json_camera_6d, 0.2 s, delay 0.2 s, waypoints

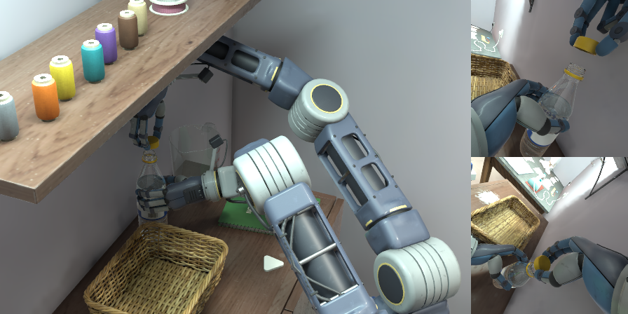R -170 -36 1360, -2 84 54, -54 45 -71, 24, tips 13 21 104, 20 59 105, 5 57 105, -8 37 47. L -175 63 1424, -79 -7 61, 57 -44 69, 53, tips 13 -7 104, 18 -72 105, 4 -73 105, -10 -73 102. Camera 1755, 2 -84 -54
{"right": {"position": [-0.170, -0.036, 1.360], "rotation": [0.842, 0.307, -0.444, -0.539, 0.446, -0.715], "gripper": 0.024, "thumb": [0.013, 0.021, 0.104], "index": [0.020, 0.059, 0.105], "middle": [0.005, 0.057, 0.105], "ring": [-0.008, 0.037, 0.047]}, "left": {"position": [-0.175, 0.063, 1.424], "rotation": [-0.217, -0.895, -0.389, 0.574, -0.439, 0.691], "gripper": 0.053, "thumb": [0.013, -0.007, 0.104], "index": [0.018, -0.072, 0.105], "middle": [0.004, -0.073, 0.105], "ring": [-0.010, -0.073, 0.102]}}

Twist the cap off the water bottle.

{"right": {"position": [-0.164, -0.039, 1.361], "rotation": [0.732, 0.380, -0.565, -0.681, 0.384, -0.624], "gripper": 0.009, "thumb": [0.014, 0.036, 0.100], "index": [0.019, 0.050, 0.103], "middle": [0.005, 0.051, 0.103], "ring": [-0.008, 0.037, 0.047]}, "left": {"position": [-0.179, 0.058, 1.421], "rotation": [-0.219, -0.900, -0.378, 0.581, -0.431, 0.691], "gripper": 0.039, "thumb": [0.013, -0.047, 0.093], "index": [0.017, -0.048, 0.102], "middle": [0.004, -0.060, 0.103], "ring": [-0.010, -0.067, 0.101]}}
